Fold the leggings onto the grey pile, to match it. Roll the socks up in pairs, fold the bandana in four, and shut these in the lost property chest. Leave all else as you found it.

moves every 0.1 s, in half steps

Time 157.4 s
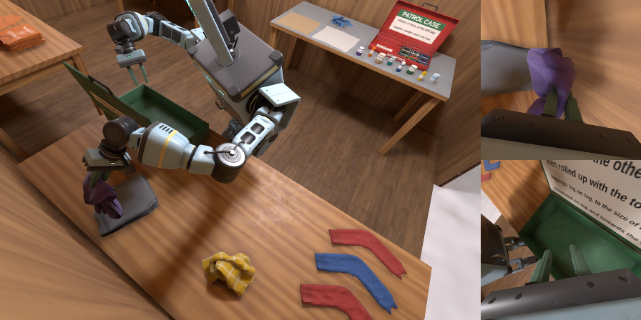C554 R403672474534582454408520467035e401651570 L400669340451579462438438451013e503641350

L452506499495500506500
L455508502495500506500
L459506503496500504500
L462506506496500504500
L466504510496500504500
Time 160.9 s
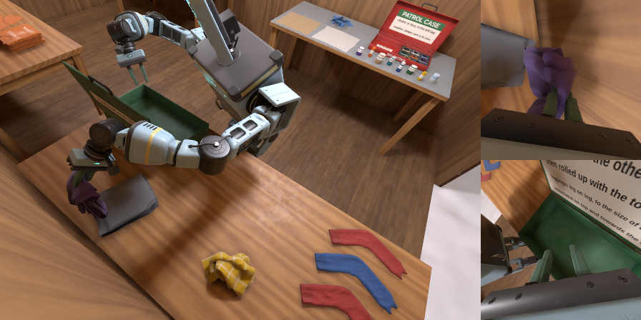C554 R403672474534582454408520467035e401651570 L387674342447574459442433454013e492643358

L496550493497502503500
L497542494496502504500
L499536499
L501532501499500504500
L506526503
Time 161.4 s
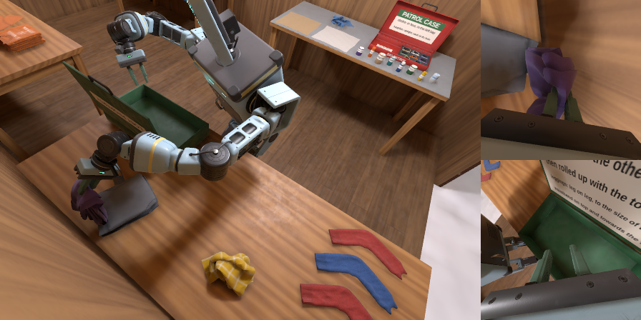C554 R403672474534582454408520467035e401651570 L386684341445572458444430456013e493649356

L512524508497500503500
L519520515
L525516520499500501500
L530514523499500501500
L535516527499500501500
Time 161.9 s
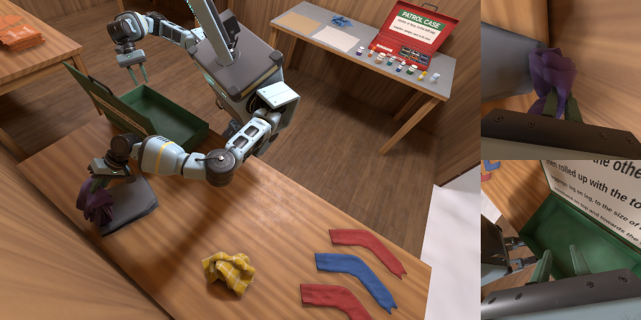C554 R403672474534582454408520467035e401651570 L392689346444570456445429457013e498652353

L533516526499500501500
L530516523499500501500e521502487
L529520522501500499500
L528522520504500496500
L525522520505500494500
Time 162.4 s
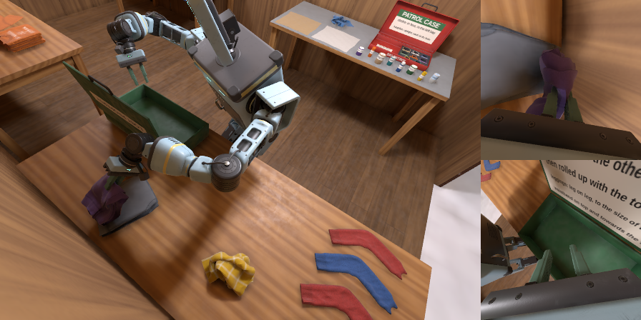C554 R403672474534582454408520467035e401651570 L400695352445572457444430456013e503654349

L525524518505500491500
L525526518505500491500
L523526519507500493500
L523526519505500494500
L520524516504500493500
